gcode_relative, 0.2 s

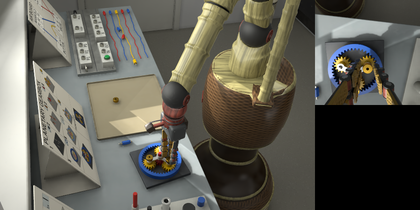R 303 511 81, 0 0 -100, -53 85 0, 29. Base. Camera 265 1357 1085, 8 -73 -67, -99 -14 4

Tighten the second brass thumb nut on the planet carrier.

G91 G1 X0.7 Y0.0 Z-4.1 A-0.1 B0.1 C0.2 S0.0
